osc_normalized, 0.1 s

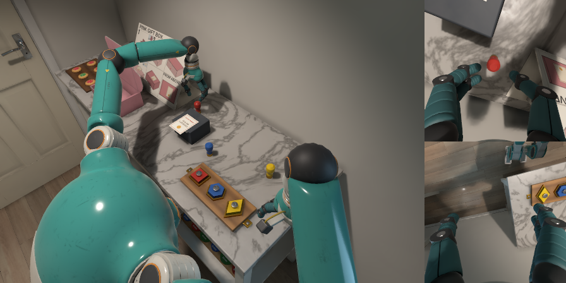R 330 -299 1141, 0 0 -100, 0 100 0, 126, tips 0 -75 146, 12 74 147, -12 74 147. L 513 470 961, 0 0 -100, -50 87 0, 49, tips 0 34 146, 12 -32 147, -12 -32 146. Base. Camera 89 -449 1702, 33 61 -72, 85 -52 -6

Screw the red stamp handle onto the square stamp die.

[0.000, 0.000, 0.000, 0.000, 0.000, 0.000, -1.00, 0.000, 0.000, 0.000, 0.000, 0.000, 0.000, 0.000, 0.000, 0.000, 0.000, 0.000, -0.076, 0.000, 0.000, 0.000, 0.38, 0.000, 0.000, 0.000, 0.000, 0.006, 0.000, 0.000, 0.006, 0.000, 0.000, 0.000, 0.000]
